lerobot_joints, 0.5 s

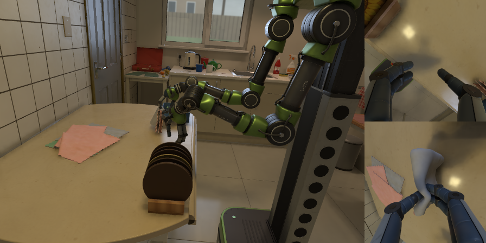R joints 8 6 98 27 -42 151, 657 -248 909, 44 9 -89, -87 -17 -45, 0, tips 0 -9 145, 12 7 146, -12 8 146. L joints -5 5 106 31 -74 140, 555 110 907, 10 -10 -99, 68 -72 14, 48, tips 0 34 146, 12 -32 147, -12 -32 147. Torso joints 656. Base. Camera 493 1019 1342, 3 -93 -36, -100 -6 6
{"right_j1.pos": 8.0, "right_j2.pos": 6.0, "right_j3.pos": 98.4, "right_j4.pos": 27.0, "right_j5.pos": -41.8, "right_j6.pos": 151.3, "right_grip.pos": 0, "right_thumb_x.pos": 0.0, "right_thumb_y.pos": -8.5, "right_thumb_z.pos": 145.2, "right_index_x.pos": 11.5, "right_index_y.pos": 7.1, "right_index_z.pos": 146.1, "right_middle_x.pos": -11.5, "right_middle_y.pos": 8.1, "right_middle_z.pos": 146.2, "left_j1.pos": -5.3, "left_j2.pos": 5.2, "left_j3.pos": 106.3, "left_j4.pos": 30.7, "left_j5.pos": -73.8, "left_j6.pos": 140.2, "left_grip.pos": 38, "left_thumb_x.pos": 0.0, "left_thumb_y.pos": 33.7, "left_thumb_z.pos": 145.6, "left_index_x.pos": 11.5, "left_index_y.pos": -31.7, "left_index_z.pos": 146.7, "left_middle_x.pos": -11.5, "left_middle_y.pos": -32.1, "left_middle_z.pos": 146.7, "t1.pos": 656.4, "forward.pos": 0.0, "left.pos": 0.0, "turn_left.pos": 0.0}

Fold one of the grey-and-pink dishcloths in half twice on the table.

{"right_j1.pos": 9.4, "right_j2.pos": -0.3, "right_j3.pos": 100.8, "right_j4.pos": 29.6, "right_j5.pos": -38.2, "right_j6.pos": 148.0, "right_grip.pos": 0, "right_thumb_x.pos": 0.0, "right_thumb_y.pos": 17.6, "right_thumb_z.pos": 129.8, "right_index_x.pos": 11.5, "right_index_y.pos": -12.5, "right_index_z.pos": 136.1, "right_middle_x.pos": -11.5, "right_middle_y.pos": -12.0, "right_middle_z.pos": 136.2, "left_j1.pos": -5.3, "left_j2.pos": 5.2, "left_j3.pos": 106.3, "left_j4.pos": 30.7, "left_j5.pos": -73.8, "left_j6.pos": 140.2, "left_grip.pos": 38, "left_thumb_x.pos": 0.0, "left_thumb_y.pos": 34.2, "left_thumb_z.pos": 145.7, "left_index_x.pos": 11.5, "left_index_y.pos": -31.6, "left_index_z.pos": 146.7, "left_middle_x.pos": -11.5, "left_middle_y.pos": -32.0, "left_middle_z.pos": 146.7, "t1.pos": 656.4, "forward.pos": -0.1, "left.pos": 0.0, "turn_left.pos": 0.0}
